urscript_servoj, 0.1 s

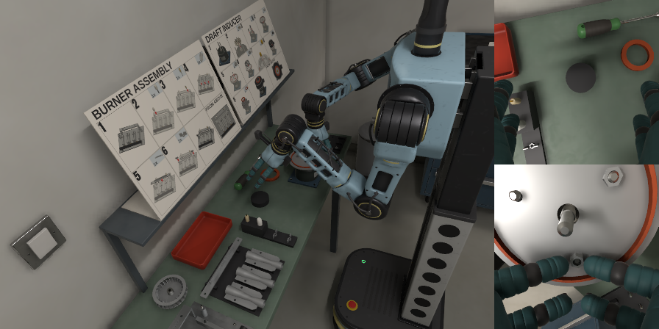R joints 47 29 -73 113 55 -101 116, 352 -73 86, -5 -6 -100, 77 -64 0, 10, tips 19 -13 109, 19 13 109, -19 11 108, -19 -12 108. L joints 1 -6 -3 134 0 -106 78, 447 185 185, 48 -12 -87, -25 -97 0, 112, tips 19 66 131, 19 -66 131, -19 -66 131, -19 66 132. Torso joints 782. Base. Camera 49 920 876, 42 -66 -62, -89 -44 -13
servoj([0.8253, 0.5128, -1.2828, 1.9652, 0.9633, -1.7677, 2.0159]) # right
rq_move(231) # right
set_thumb([0.019, -0.013, 0.109]) # right
set_index([0.019, 0.013, 0.109]) # right
set_middle([-0.019, 0.011, 0.108]) # right
set_ring([-0.019, -0.012, 0.108]) # right
servoj([0.0257, -0.1083, -0.0533, 2.3405, 0.0040, -1.8584, 1.3531]) # left
rq_move(0) # left
set_thumb([0.019, 0.066, 0.131]) # left
set_index([0.019, -0.066, 0.131]) # left
set_middle([-0.019, -0.066, 0.131]) # left
set_ring([-0.019, 0.066, 0.132]) # left
set_torso([0.782])
set_base([0.000, 0.000, 0.0000])

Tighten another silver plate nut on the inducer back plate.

servoj([0.9381, 0.5403, -1.3892, 1.9630, 0.9983, -1.6986, 1.3800]) # right
set_middle([-0.019, 0.013, 0.108]) # right
servoj([0.0273, -0.1084, -0.0532, 2.3412, 0.0041, -1.8607, 1.3532]) # left
set_ring([-0.019, 0.066, 0.131]) # left
